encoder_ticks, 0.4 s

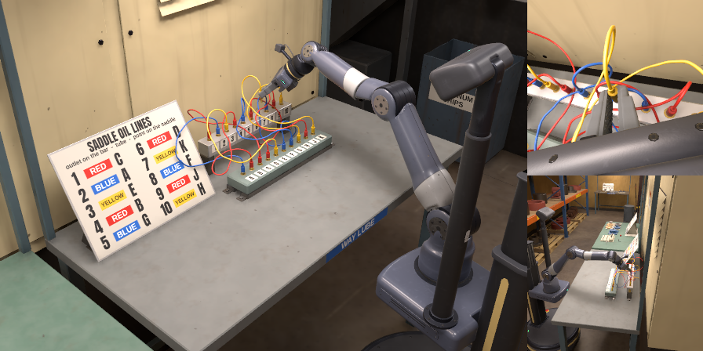R joints 0 49 30 31 63 -43, 783 109 1060, 57 47 -67, 62 -78 -1, 10. Torso joints 368. Base. Camera -729 1206 1937, 68 -49 -54, -59 -81 0
2043,2611,2394,2404,2767,1562,10,368,0,0,2048

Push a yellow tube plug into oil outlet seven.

2006,2572,2541,2326,2572,1679,0,368,0,0,2048
